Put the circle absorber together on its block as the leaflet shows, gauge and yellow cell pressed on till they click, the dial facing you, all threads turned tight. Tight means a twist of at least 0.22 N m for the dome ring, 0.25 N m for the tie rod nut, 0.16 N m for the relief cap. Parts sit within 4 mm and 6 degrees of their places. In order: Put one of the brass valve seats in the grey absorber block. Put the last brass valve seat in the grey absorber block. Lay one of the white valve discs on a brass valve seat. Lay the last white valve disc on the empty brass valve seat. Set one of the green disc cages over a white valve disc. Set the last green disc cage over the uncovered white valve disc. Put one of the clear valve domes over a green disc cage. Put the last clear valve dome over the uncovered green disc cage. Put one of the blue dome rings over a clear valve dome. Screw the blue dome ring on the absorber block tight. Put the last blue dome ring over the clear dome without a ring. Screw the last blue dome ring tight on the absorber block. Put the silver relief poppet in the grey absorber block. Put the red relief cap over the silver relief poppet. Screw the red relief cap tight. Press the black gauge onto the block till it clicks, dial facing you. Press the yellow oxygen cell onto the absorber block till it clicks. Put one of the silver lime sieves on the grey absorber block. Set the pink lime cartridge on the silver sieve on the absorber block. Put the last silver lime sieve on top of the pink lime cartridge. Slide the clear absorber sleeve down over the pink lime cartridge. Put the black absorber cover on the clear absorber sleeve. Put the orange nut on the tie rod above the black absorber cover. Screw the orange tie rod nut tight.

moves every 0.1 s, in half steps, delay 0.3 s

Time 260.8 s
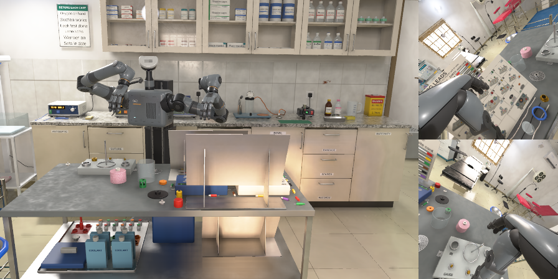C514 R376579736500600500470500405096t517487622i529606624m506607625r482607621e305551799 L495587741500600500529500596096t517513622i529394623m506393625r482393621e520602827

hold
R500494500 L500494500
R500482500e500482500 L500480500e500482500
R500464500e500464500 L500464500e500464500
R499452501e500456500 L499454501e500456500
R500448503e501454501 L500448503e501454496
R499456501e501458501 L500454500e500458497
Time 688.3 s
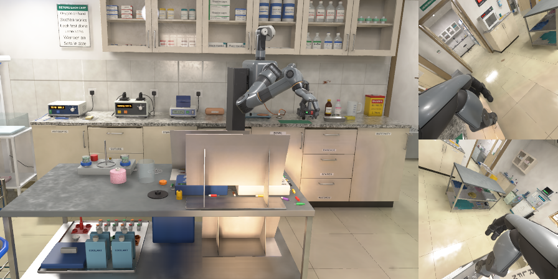C514 R625575685499600500561500421059t517509624i527584625m506584625r487540567e553573757 L687575943501600502401500511012t517473623i525434625m506456575r487460567e586569968

R504502499 B530498455
B536498447
R501500499 L506502497 B541497442
B546496435
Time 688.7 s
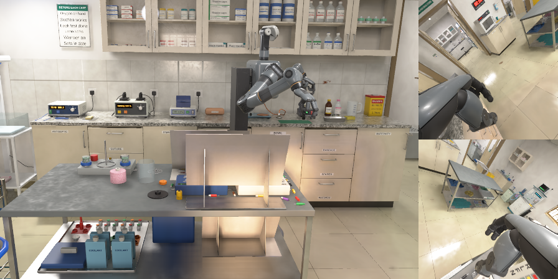C514 R621575683499600500554500416059t517509624i527584625m506584625r487540567e556573760 L704575935501600501402501519012t517473623i525434625m506456575r487460567e606569968

B550496429
B553495428
B557495425
R500502497 B561494421
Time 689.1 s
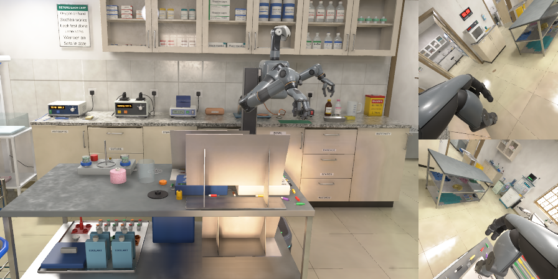C514 R610575679499600500538500408059t517509624i527584625m506584625r487540567e560573767 L738575912501600501407500536012t517473623i525434625m506456575r487460567e647569962

L501500496 B563494420
B563494420
B563494422
R496502499 B564494421
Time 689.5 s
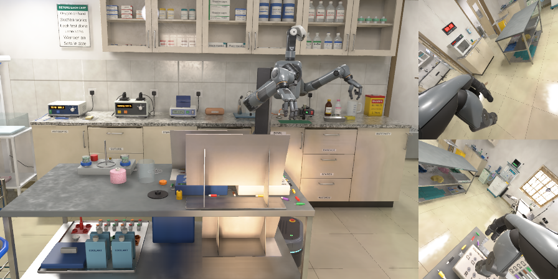C514 R594575678499600500515500401059t517509624i527584625m506584625r487540567e567573775 L775575872501600501418500558012t517473623i525434625m506456575r487460567e699569943

B562494422
B560494426
B558495430
L497498500 B555495435
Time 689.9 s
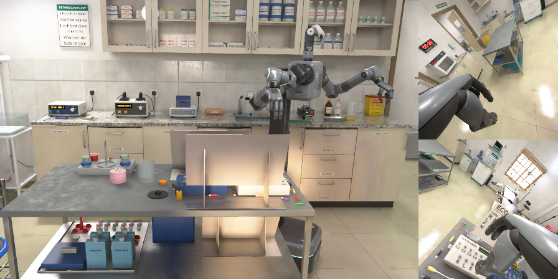C514 R579575679499600500490500401059t517509624i527584625m506584625r487540567e577573781 L803575822501600501435500576012t517473623i525434625m506456575r487460567e746569910

B551496439
R497500500 B546496443
B542497449
L497498503 B536497457
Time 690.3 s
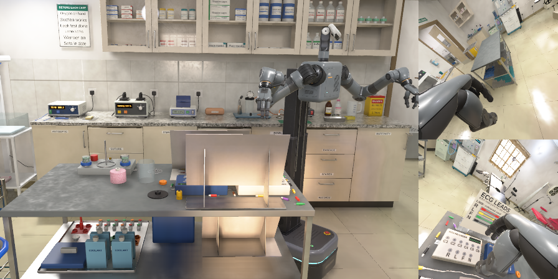C514 R567575683499600500469500405059t517509624i527584625m506584625r487540567e587573783 L816575775501600501453500588012t517473623i525434625m506456575r487460567e780569873

R499500501 B530498466
R500500503 L497498506 B524498474
B518498482
R500500503 L500498508 B512499490
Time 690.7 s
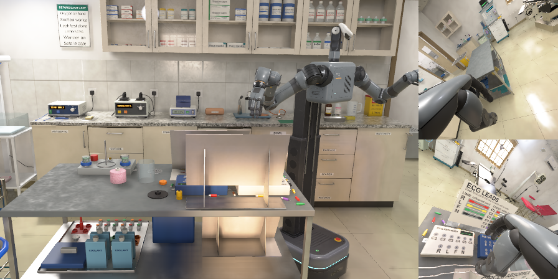C514 R559576687499600501454500411059t517509624i527584625m506584625r487540567e593573784 L819575740501600501467500594012t517473623i525434625m506456575r487460567e798569843

L500498506 B505499498
R499498501
hold
hold
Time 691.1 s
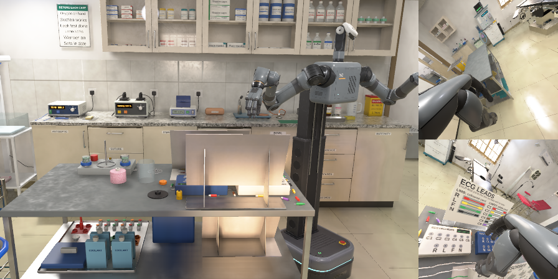C514 R558576687499600501451500413059t517509624i527584625m506584625r487540567e596573782 L820575731502600500471500596012t517473623i525434625m506456575r487460567e803569834

hold
hold
hold
hold
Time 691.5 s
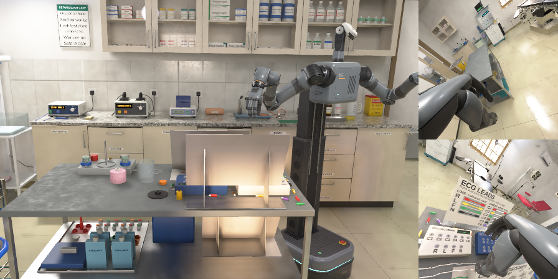C514 R558576688499600500451500413059t517509624i527584625m506584625r487540567e595573782 L820575732502600500471500596012t517473623i525434625m506456575r487460567e802569835

hold
hold
B500500500
B502500499
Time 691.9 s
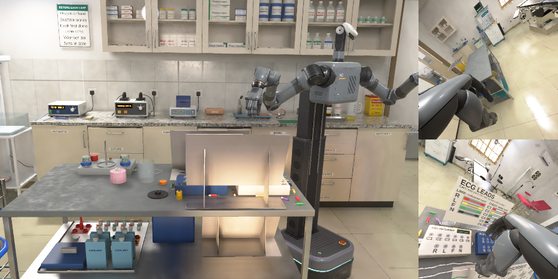C514 R558576688499600501451500413059t517509624i527584625m506584625r487540567e595573782 L820575731502600500471500596012t517473623i525434625m506456575r487460567e803569834

B505500497
B510500495
B514500494
B518500494
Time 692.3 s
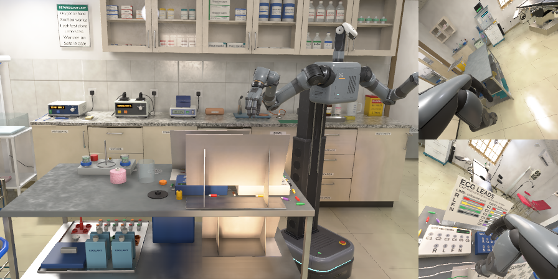C514 R557576689499600500450500413059t517509624i527584625m506584625r487540567e596573782 L819575730502600500472500596012t517473623i525434625m506456575r487460567e803569833

B523500492
B528500489
B531500489
B535500487
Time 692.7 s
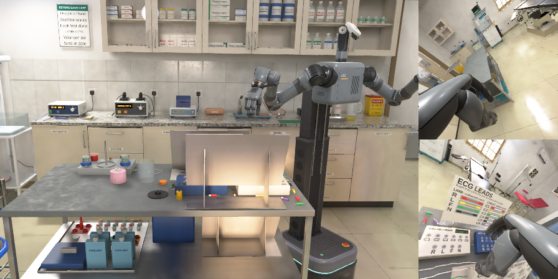C514 R557576687499600500447500415059t517509624i527584625m506584625r487540567e599573779 L820575718502600500476500597012t517473623i525434625m506456575r487460567e809569821

B538500483
B542500480
B546500477
R500500500 B550500474
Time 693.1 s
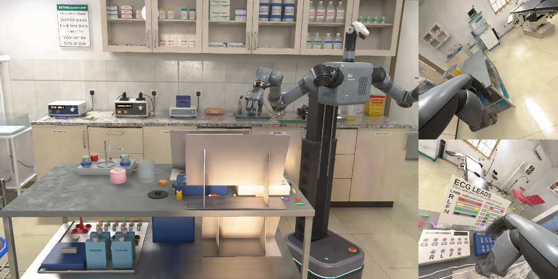C514 R558575682499600500442500419059t517509624i527584625m506584625r487540567e606573771 L823575696502600500482500598012t517473623i525434625m506456575r487460567e818569800

L500502494 B552500471
B556500468
B559499465
B561499462
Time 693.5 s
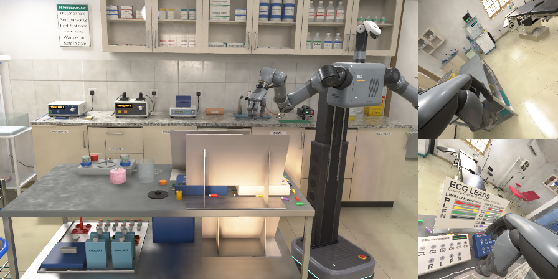C514 R560575675499600501435500424059t517509624i527584625m506584625r487540567e615573760 L825575667502600500490500599012t517473623i525434625m506456575r487460567e828569771

B563499460
B566498459
B568498457
B569498457
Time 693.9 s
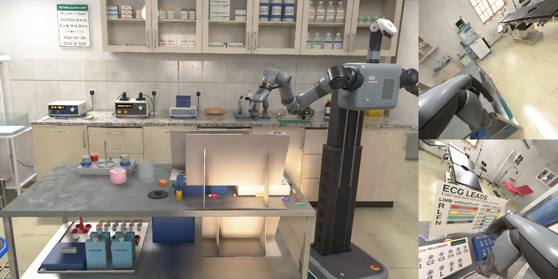C514 R560575667499600501428500430059t517509624i527584625m506584625r487540567e622573749 L824575634501600500500500600012t517473623i525434625m506456575r487460567e836569742

B571498457
R497502500 B572497455
B573497455
B573497456
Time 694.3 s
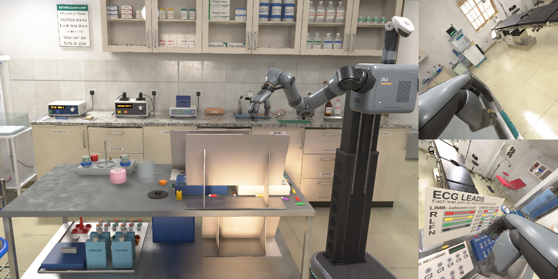C514 R559575657500600501419500442059t517509624i527584625m506584625r487540567e634573726 L815575586501600499514500599012t517473623i525434625m506456575r487460567e843569686

B574497456
B574497455
B574497455
B574497456
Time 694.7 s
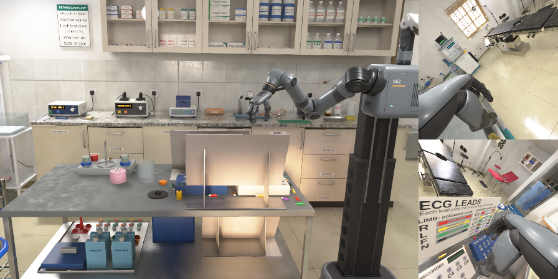C514 R557576648500600501411500454059t517509624i527584625m506584625r487540567e640573706 L800575542501600499528500596012t517473623i525434625m506456575r487460567e842569637

B573497456
B572497457
B570497458
B569497459
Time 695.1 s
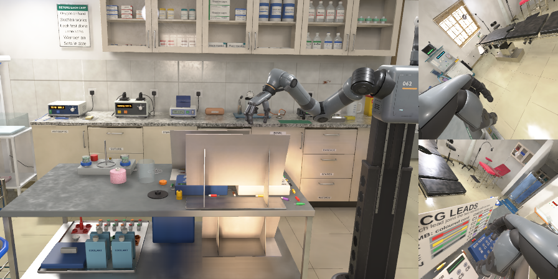C514 R554575640500600501406500465059t517509624i527584625m506584625r487540567e643573690 L783575505501600499539500592012t517473623i525434625m506456575r487460567e837569600

B568497460
B566497461
B564497463
B560498465
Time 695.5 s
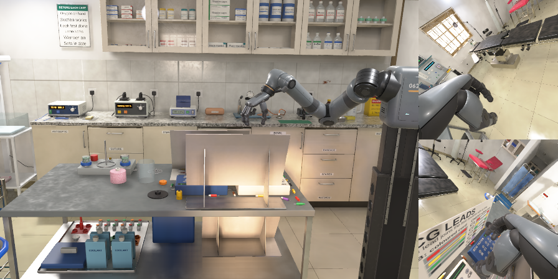C514 R549576631500600501402500479059t517509624i527584625m506584625r487540567e645573665 L755575463501600499552500585012t517473623i525434625m506456575r487460567e821569544

R500500503 B559498466
B555498467
B553498468
B549498471
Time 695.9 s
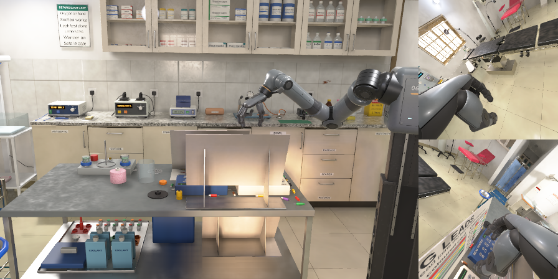C514 R544576624500600501401500490059t517509624i527584625m506584625r487540567e643573647 L730575434501600499562500579012t517473623i525434625m506456575r487460567e805569507

B545498473
B542499476
B539499479
B535499480
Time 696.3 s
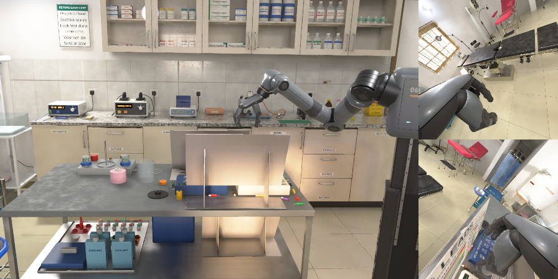C514 R540576620500600501400500499059t517509624i527584625m506584625r487540567e642573636 L709575414501600499568500573012t517473623i525434625m506456575r487460567e792569484

B531499481
R500500500 L503498503 B527499485
L503498503 B522499488
B518499491
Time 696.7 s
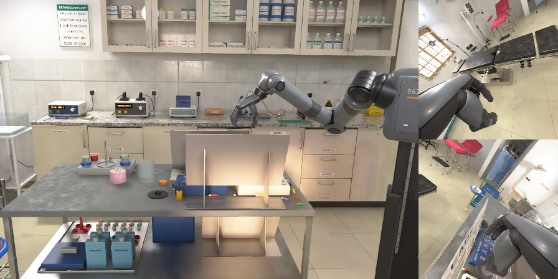C514 R537576616500600501400500506059t517509624i527584625m506584625r487540567e638573623 L689575398501600499574500568012t517473623i525434625m506456575r487460567e774569458

B514499493
B510499495
B505499497
hold
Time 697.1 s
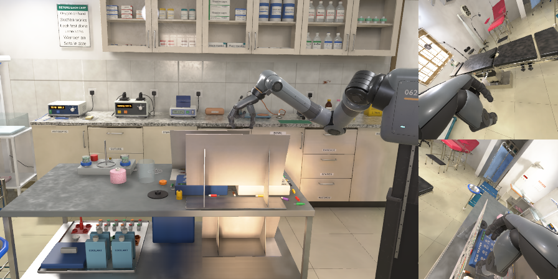C514 R534576614500600501400500510059t517509624i527584625m506584625r487540567e636573617 L680575392501600499576500565012t517473623i525434625m506456575r487460567e767569449

hold
hold
hold
hold
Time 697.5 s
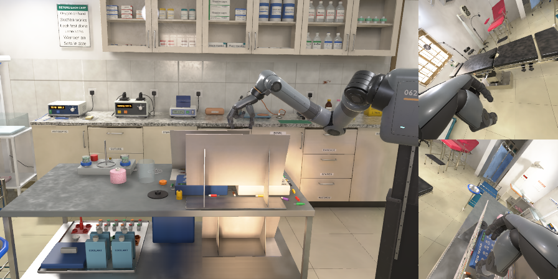C514 R534576613500600501400500510059t517509624i527584625m506584625r487540567e635573616 L679575391501600499576500565012t517473623i525434625m506456575r487460567e766569447

hold
hold
hold
hold
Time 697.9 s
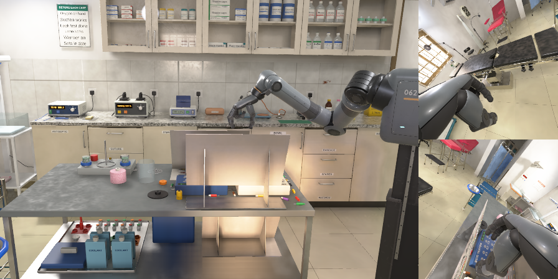C514 R534576613500600501401500510059t517509624i527584625m506584625r487540567e636573616 L678575391501600499576500565012t517473623i525434625m506456575r487460567e766569447

L500500500
B500500498
B500500491
B500500481
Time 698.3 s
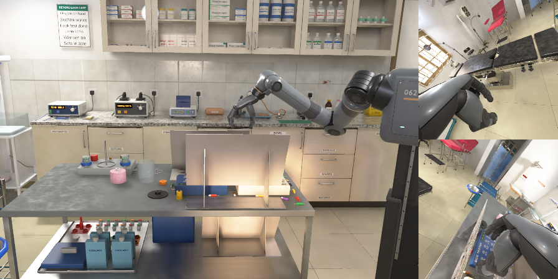C514 R534576614500600501401500510059t517509624i527584625m506584625r487540567e636573616 L678575391501600499576500565012t517473623i525434625m506456575r487460567e766569447

R500500503 B500500469
L497498503 B500500459
R500500503 B500500450
B500500442
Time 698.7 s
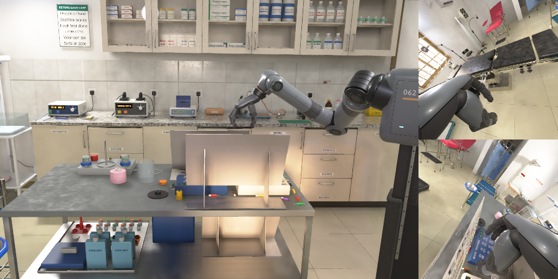C514 R538576621500600501401500515059t517509624i527584625m506584625r487540567e640573619 L671575391501600499579500561012t517473623i525434625m506456575r487460567e761569443

R501500501 B500500436
L500500500 B499500430
B499500427
R501500501 L499500501 B499500423
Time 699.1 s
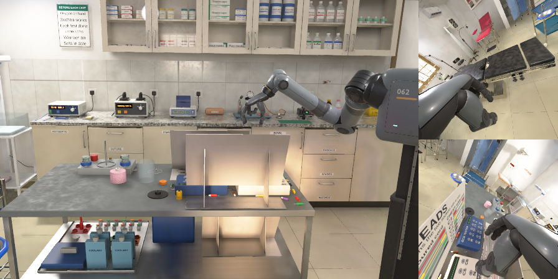C514 R555576646500600501405500532059t517509624i527584625m506584625r487540567e654573626 L645575397500600499589500546012t517473623i525434625m506456575r487460567e743569432

B499500421
B499500421
B500500423
B500500426
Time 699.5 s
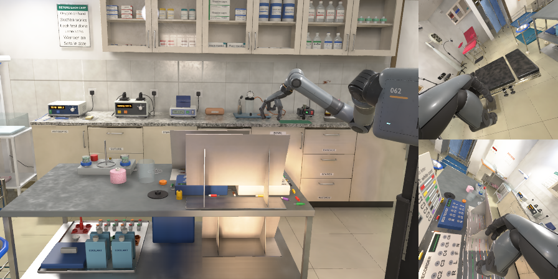C514 R583576674501600501415500553059t517509624i527584625m506584625r487540567e675573632 L613575411500600498597500524012t517473623i525434625m506456575r487460567e717569422

B499500432
B499500438
B499500445
L501500499 B499500453
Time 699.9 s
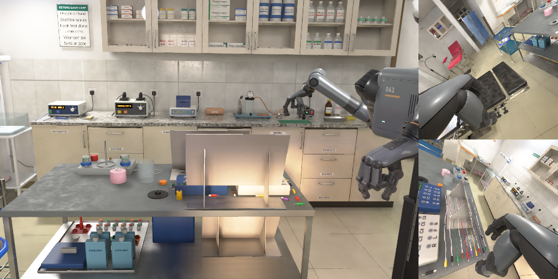C514 R616576694501600500429500571059t517509624i527584625m506584625r487540567e696573632 L586575431500600498600500502012t517473623i525434625m506456575r487460567e690569419

R499500499 L503500497 B499500462
B500500472
B500500484
R496500499 L500500497
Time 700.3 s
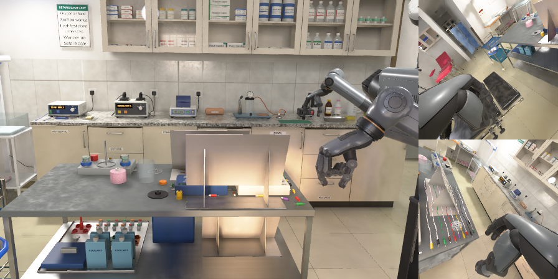C514 R640576704501600500441500581059t517509624i527584625m506584625r487540567e710573630 L571575447500600498599500487012t517473623i525434625m506456575r487460567e672569420

B505500504
B516500511
B528500520
B538501530
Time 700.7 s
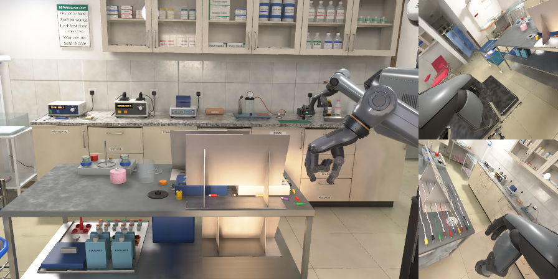C514 R644576705500600500443500582059t517509624i527584625m506584625r487540567e712573629 L568575450499600498599500484012t517473623i525434625m506456575r487460567e668569420

R483500497 L487508496 B547502537
B555502541
R496498496 B560503542
B563503544
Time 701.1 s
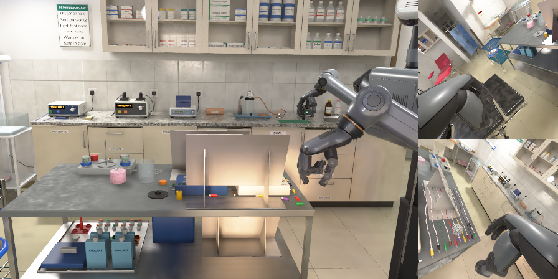C514 R617576699500600500438500578059t517509624i527584625m506584625r487540567e690573628 L559575440499600498600500491012t517473623i525434625m506456575r487460567e660569417

B565504544
B563503542
B560503539
B556503535
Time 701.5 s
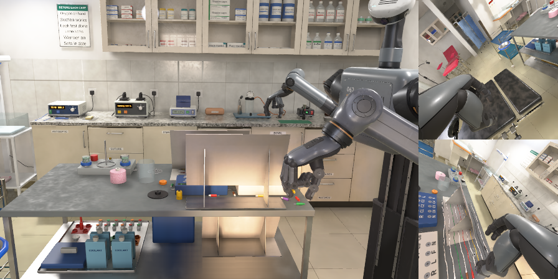C514 R570576684501600500428500570059t517509624i527584625m506584625r487540567e651573623 L545575419500600498600500503012t517473623i525434625m506456575r487460567e649569409

B548503531
R507498502 B539502523
B529502515
R511500506 L506496506 B518501508
